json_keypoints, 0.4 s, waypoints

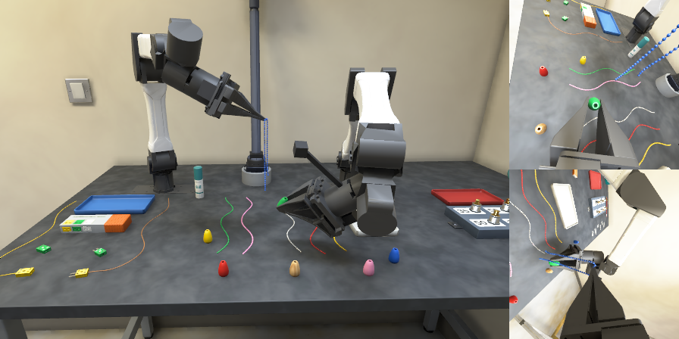R 346 2 276, 19 87 -46, -9 48 87, 0. L 405 45 108, -38 -70 -60, -92 35 19, 19. Camera 957 -23 378, -94 2 -33, 2 100 -1
{"right": {"points": [322.7, -102.7, 331.1, 346.5, -3.2, 267.5, 344.7, 6.4, 285.0]}, "left": {"points": [451.0, 129.4, 180.0, 387.0, 52.1, 111.4, 422.6, 38.7, 104.2]}}

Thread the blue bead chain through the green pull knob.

{"right": {"points": [322.4, -102.9, 369.7, 346.3, -3.3, 306.3, 344.5, 6.2, 323.8]}, "left": {"points": [439.8, 110.9, 181.3, 377.2, 33.3, 112.1, 410.7, 20.7, 105.4]}}
